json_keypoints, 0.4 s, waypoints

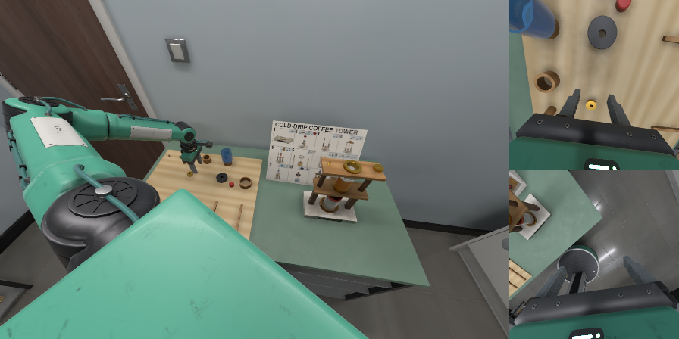R 487 -311 1149, 0 0 -100, 0 -100 0, 110. L 395 631 830, 1 -1 -100, -89 -45 0, 52. Base. Head 38 49. Camera 115 49 1476, 51 41 -76, 62 -78 0
{"right": {"points": [486.9, -310.8, 1268.6, 486.7, -245.7, 1148.6, 486.7, -375.7, 1148.5]}, "left": {"points": [393.2, 632.9, 950.2, 362.4, 615.0, 830.0, 426.7, 647.9, 830.3]}, "base": [0.0, 0.0, 0.000], "head": [0.668, 0.854]}

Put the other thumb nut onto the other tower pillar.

{"right": {"points": [486.8, -310.5, 1268.6, 486.7, -245.4, 1148.6, 486.7, -375.4, 1148.5]}, "left": {"points": [368.7, 691.6, 921.9, 338.7, 672.8, 801.7, 401.5, 708.6, 802.1]}, "base": [-0.1, 0.0, 0.000]}
